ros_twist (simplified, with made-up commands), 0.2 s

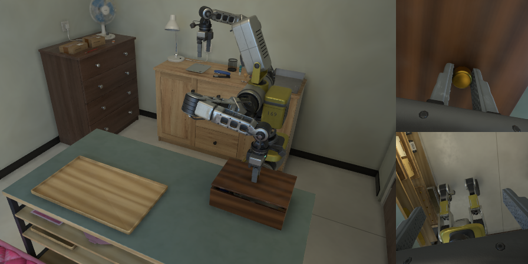R 390 -103 1246, 0 0 -100, 0 -100 0, 110. L -102 483 962, -2 3 -100, 2 100 3, 25. Base. Camera -264 1480 1747, 33 -79 -51, -91 -41 4

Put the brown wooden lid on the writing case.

right_twist: {linear: {x: 0.000, y: 0.000, z: 0.000}, angular: {x: 0.00, y: 0.00, z: 0.00}}
right_gripper: {position: 0.110}
left_twist: {linear: {x: 0.000, y: 0.000, z: -0.036}, angular: {x: 0.01, y: -0.02, z: 0.00}}
left_gripper: {position: 0.015}
cmd_vel: {linear: {x: 0.000, y: 0.000}, angular: {z: 0.00}}
